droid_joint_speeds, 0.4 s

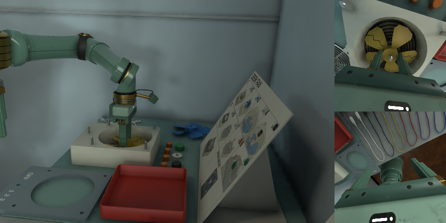R joints 129 29 -95 110 -101 108 -134, 440 -87 1014, 0 0 -100, 0 -100 0, 110. L joints 97 79 -93 115 114 -98 81, 438 397 829, 0 0 -100, 26 -97 0, 41. Torso joints 217. Base. Camera 861 -351 1205, -34 89 -31, 93 37 3

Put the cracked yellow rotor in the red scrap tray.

[0.00, 0.00, 0.00, 0.00, 0.00, 0.00, 0.00, 0.00, 0.31, 0.01, 0.18, 0.03, 0.52, -0.56, 0.27, 0.72, 0.000, 0.000, 0.000, 0.000]
